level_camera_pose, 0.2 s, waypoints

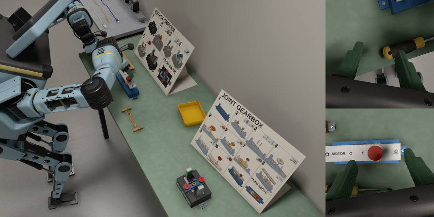R -182 1034 1201, 30 92 24, 61 1 -79, 71. L -337 1069 1340, 31 95 -1, -4 0 -100, 50. Base. Camera 1184, 0 74 68, 100 0 0
R455758550530592524561501421071 L416767585531595499496500400050 B500500500

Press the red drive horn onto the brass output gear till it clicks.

R453753540530592524561501421110
